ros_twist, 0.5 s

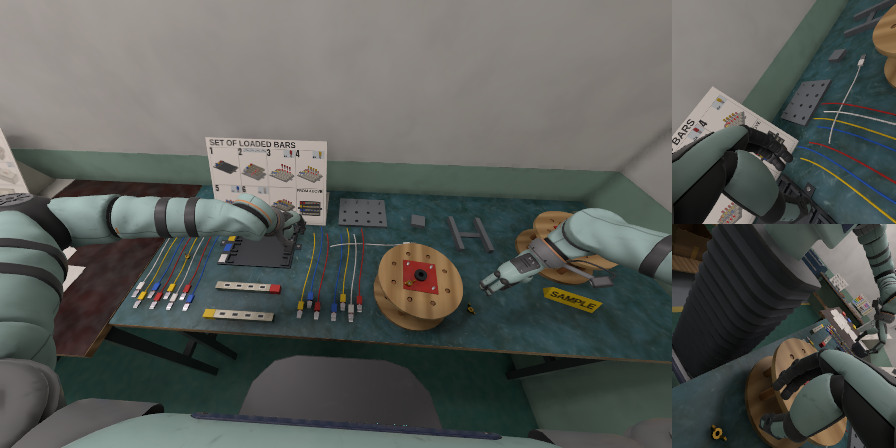R 324 -358 157, 0 -1 -100, -23 97 -1, 26, tips 13 20 105, 20 59 105, 5 59 105. L 436 139 173, 1 -1 -100, -94 34 -1, 40, tips 13 -13 105, 20 -65 105, 6 -66 105. Base. Head 3 49. Camera 77 11 660, 65 3 -76, 5 -100 0

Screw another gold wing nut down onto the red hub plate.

right_twist: {linear: {x: 0.004, y: -0.011, z: -0.006}, angular: {x: 0.01, y: 0.00, z: 0.00}}
right_gripper: {position: 0.026}
right_thumb: {thumb_x: 0.000, thumb_y: 0.000, thumb_z: 0.000}
right_index: {index_x: 0.000, index_y: 0.000, index_z: 0.000}
right_middle: {middle_x: 0.000, middle_y: 0.000, middle_z: 0.000}
left_twist: {linear: {x: 0.004, y: -0.011, z: 0.000}, angular: {x: 0.01, y: 0.00, z: 0.00}}
left_gripper: {position: 0.040}
left_thumb: {thumb_x: 0.000, thumb_y: 0.000, thumb_z: 0.000}
left_index: {index_x: 0.000, index_y: 0.000, index_z: 0.000}
left_middle: {middle_x: 0.000, middle_y: 0.000, middle_z: 0.000}
cmd_vel: {linear: {x: 0.000, y: 0.000}, angular: {z: -0.001}}
head: {pan: 0.00, tilt: 0.00}
